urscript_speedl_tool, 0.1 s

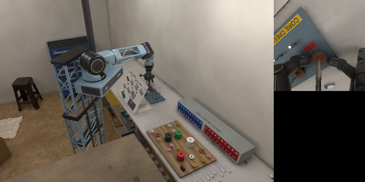R 102 1133 1893, -1 100 0, 24 1 97, 40, tips 0 -34 158, 30 113 167, 0 30 160, -30 115 165. Base. Camera 1156, -1 53 85, 100 2 0

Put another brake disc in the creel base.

speedl(in_tool([0.000, 0.000, 0.000, 0.00, 0.00, 0.00]), a=5)
rq_move(178)
set_thumb([0.000, 0.000, 0.000])
set_index([0.000, 0.000, 0.000])
set_middle([0.000, 0.000, 0.000])
set_ring([0.000, 0.019, -0.019])
set_base([0.000, 0.000, 0.00])
